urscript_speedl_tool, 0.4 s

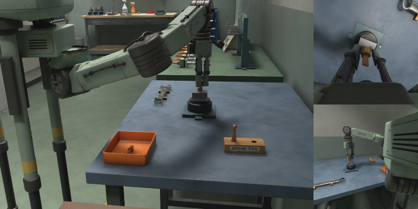R 151 305 1180, 0 100 0, -19 0 98, 33. Base. Camera 1292, -1 32 95, 100 2 0

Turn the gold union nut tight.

speedl(in_tool([0.001, -0.001, -0.001, 0.01, 0.00, -0.26]), a=5)
rq_move(254)
set_base([0.000, 0.000, 0.000])
